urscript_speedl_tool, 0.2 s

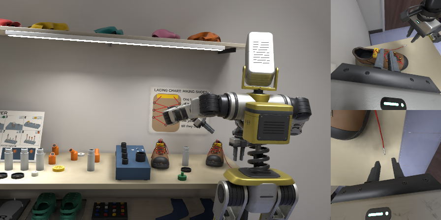R 443 478 1710, 0 100 0, 92 0 39, 32. L 307 356 1865, 79 61 -8, -23 17 -96, 12. Base. Camera 554, 1 13 99, 100 -6 0

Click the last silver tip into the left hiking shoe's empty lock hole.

speedl(in_tool([-0.001, 0.000, 0.117, 0.00, 0.00, 0.00]), a=5) # right
rq_move(181) # right
speedl(in_tool([0.000, 0.000, 0.000, 0.00, 0.00, 0.00]), a=5) # left
rq_move(226) # left
set_base([0.000, 0.000, 0.00])
